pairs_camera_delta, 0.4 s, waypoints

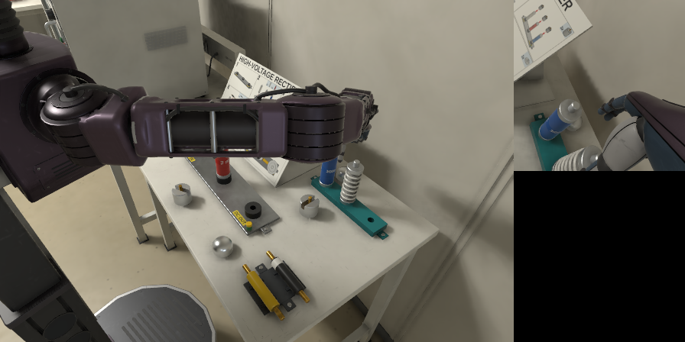R 229 -60 843, 0 76 65, 44 -59 68, 81, tips 13 -9 104, 20 87 105, 5 87 105, -8 34 56, -18 33 50. Base. Camera 701, -1 -76 -66

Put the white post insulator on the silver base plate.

position x=+38 y=+15 z=+0 rotation rx=+0.0 ry=+0.2 rz=-0.3 thumb thumb_x=+0 thumb_y=+0 thumb_z=+0 index index_x=+0 index_y=+0 index_z=+0 middle middle_x=+0 middle_y=+0 middle_z=+0 ring ring_x=+0 ring_y=+0 ring_z=+0 little little_x=+0 little_y=+0 little_z=+0
